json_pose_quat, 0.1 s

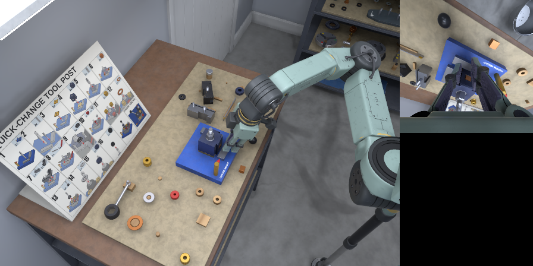R 611 -5 79, 24 2 -97, -49 87 -10, 20. Base. Camera 421 551 906, 28 -53 -80, -87 -48 1
{"arm": {"position": [0.611, -0.005, 0.079], "rotation": [0.119, -0.256, 0.959, -0.021], "gripper": 0.020}, "base": [0.000, 0.000, 0.000]}

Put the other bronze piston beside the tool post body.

{"arm": {"position": [0.607, -0.006, 0.079], "rotation": [0.118, -0.255, 0.959, -0.021]}}
